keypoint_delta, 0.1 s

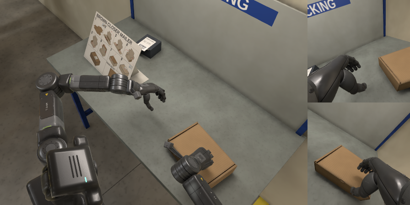R 172 959 420, -2 99 16, 77 -9 63, 60, tips 15 9 124, 21 85 125, 4 84 125, -12 85 122, -27 87 109. L 18 918 682, 35 92 -18, -77 17 -62, 51, tips 15 -14 125, 21 -79 125, 4 -79 125, -12 -80 122, -27 -81 110. Base. Camera 1107, 0 80 60, 100 0 0

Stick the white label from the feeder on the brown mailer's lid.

R514498492510501510499495509t500503500i500497500m500497500r500497500l500497500 L500500500503500504496501498t500500500r500499500l500500500 B500500500
